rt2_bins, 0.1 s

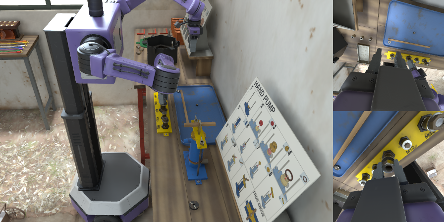R 339 -18 79, 0 -1 -100, -47 -88 0, 29. L 485 186 270, 0 0 -100, 9 -100 0, 36. Base. Camera 339 -1198 931, 1 79 -62, 100 0 2

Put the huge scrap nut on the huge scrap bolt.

0 128 128 128 128 128 128 251 128 128 128 128 128 128 156 128 128 128
